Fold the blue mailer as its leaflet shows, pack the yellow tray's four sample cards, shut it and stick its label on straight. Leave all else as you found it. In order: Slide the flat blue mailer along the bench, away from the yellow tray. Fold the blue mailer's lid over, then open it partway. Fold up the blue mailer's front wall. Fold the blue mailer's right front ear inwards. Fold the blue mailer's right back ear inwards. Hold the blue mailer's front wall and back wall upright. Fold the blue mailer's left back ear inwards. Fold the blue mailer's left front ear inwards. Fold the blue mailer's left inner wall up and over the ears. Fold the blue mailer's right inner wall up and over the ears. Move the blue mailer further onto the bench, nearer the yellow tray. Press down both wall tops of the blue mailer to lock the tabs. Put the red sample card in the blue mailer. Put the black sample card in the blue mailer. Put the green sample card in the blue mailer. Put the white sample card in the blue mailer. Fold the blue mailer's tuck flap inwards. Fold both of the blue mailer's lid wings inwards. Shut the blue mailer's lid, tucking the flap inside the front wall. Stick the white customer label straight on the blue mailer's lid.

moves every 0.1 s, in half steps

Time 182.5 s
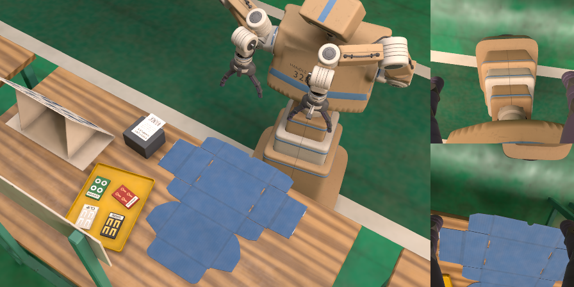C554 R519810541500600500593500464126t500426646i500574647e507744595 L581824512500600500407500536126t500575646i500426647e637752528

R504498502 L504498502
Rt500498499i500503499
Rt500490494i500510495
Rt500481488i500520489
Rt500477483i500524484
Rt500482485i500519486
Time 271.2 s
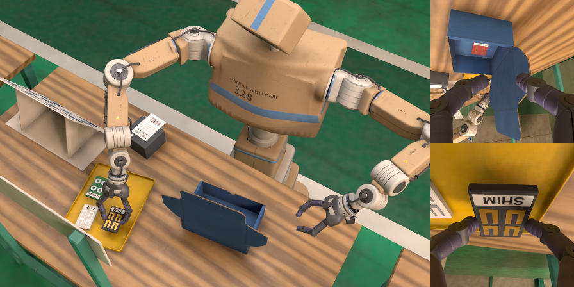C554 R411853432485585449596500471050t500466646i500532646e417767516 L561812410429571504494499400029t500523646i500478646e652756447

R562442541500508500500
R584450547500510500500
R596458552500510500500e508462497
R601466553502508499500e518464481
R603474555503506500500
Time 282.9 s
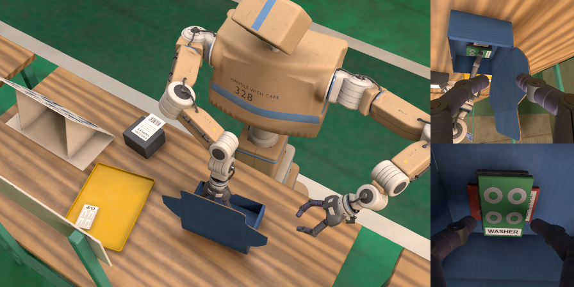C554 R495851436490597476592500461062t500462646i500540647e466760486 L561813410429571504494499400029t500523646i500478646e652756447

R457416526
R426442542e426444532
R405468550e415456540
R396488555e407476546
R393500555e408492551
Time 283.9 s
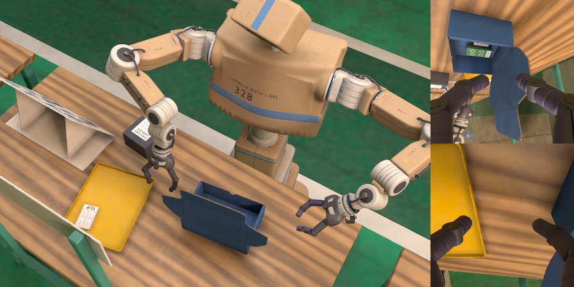C554 R446838456490596473593499463067t500458646i500542647e423749513 L561812410429571504494499400029t500523646i500478646e652756447

R383502515491494505500
R385502508488494504500
R384504501486492505500e463520564
R381504496485490507500e471518558
R386502489484488505500e479522544
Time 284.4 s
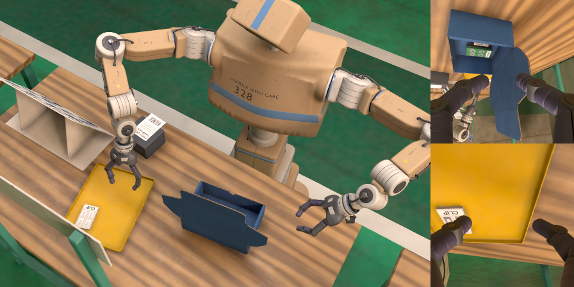C554 R414840457489592463595499470067t500458646i500542647e410755532 L561812410429571504494499400029t500523646i500478646e652756447

R387504484482488506500e484526532
R386504477480488507500e491526515
R395504475480488507500
R435500484486492505500
R479498496
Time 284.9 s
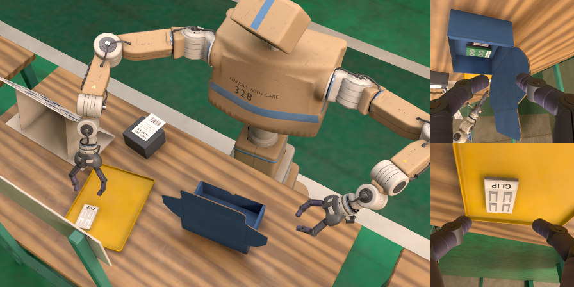C554 R387841451490585449598500480067t500458646i500542647e407761538 L561812410429571504494499400029t500523646i500478646e652756447

hold
hold
hold
hold
R504498499
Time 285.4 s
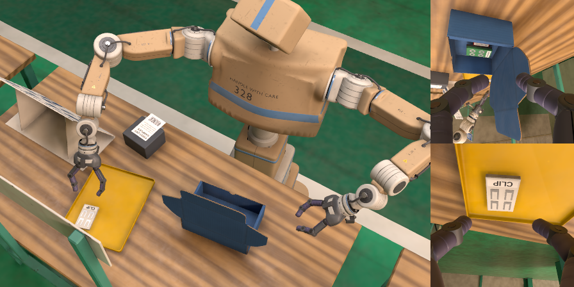C554 R387841451489585448598500480067t500458646i500542647e407761538 L561812410429571504494499400029t500523646i500478646e652756447

hold
hold
hold
R496522472500502500500t500499500i500501500
R491546446500506500500
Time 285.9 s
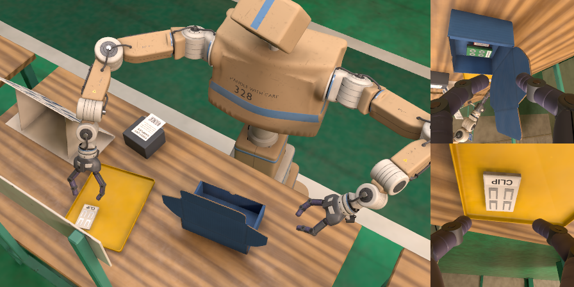C554 R386845446489585448598500479068t500458646i500542647e408762534 L561812410429571504494499400029t500523646i500478646e652756447

R490556445500506500500t500499500
R491552456500506500500i500501500
R496546475
R499542488
R499542496498500501500
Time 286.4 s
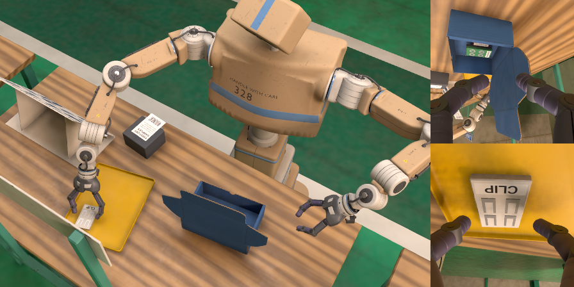C554 R384859437488585449597500476069t500457646i500543647e415773520 L561812410429571504494499400029t500523646i500478646e652756447

R500534497
R500518500
R501504502
hold
hold
Rt500506500i500494500
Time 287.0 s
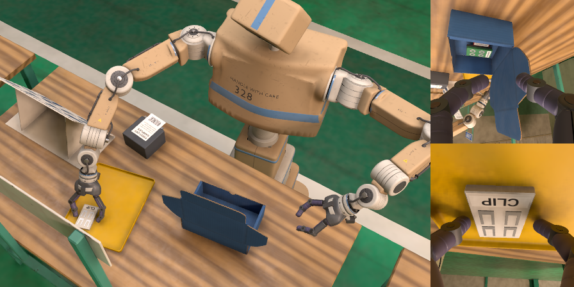C554 R384862437488585448597500476069t500457646i500543646e416777518 L561812410429571504494499400029t500523646i500478646e652756447

Rt500512500i500488500
Rt500504500i500493500
Rt500509499i500486499
Rt500513498i500482497
hold
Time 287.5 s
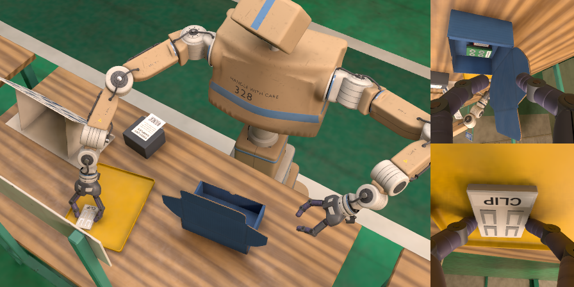C554 R384862437487585448597500476051t500465646i500533646e416777518 L561813410429571504494499400029t500523646i500478646e652756447

Rt500513498i500483497
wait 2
R503474508
R504448512
R515440516
R531448524500502500500
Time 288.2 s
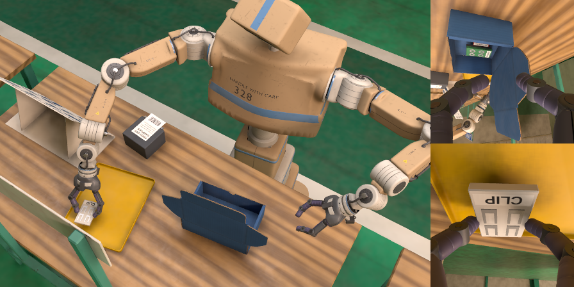C554 R386854438487585448597500476050t500466646i500533647e413771523 L561812410429571504494499400029t500523646i500478646e652756447

R554458531500504500500e482458536
R578464536500506500500
R598466538502508499500
R607470541502508499500
R611474539502508499500
